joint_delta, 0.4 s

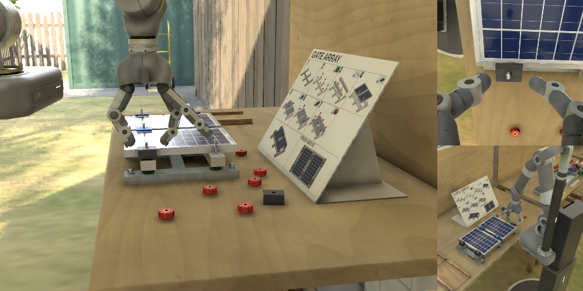R joints -9 11 -13 142 -2 31 -27, 387 -20 103, 0 0 -100, 99 17 0, 51, tips 0 -38 176, 30 123 159, 0 36 178, -30 123 158. Torso joints 803. Base. Camera 555 -1069 348, -2 97 -25, 100 1 -1

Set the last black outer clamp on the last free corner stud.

R443530414418493574779501t500500500i500503497m500500500r500501499 T501 B500500500
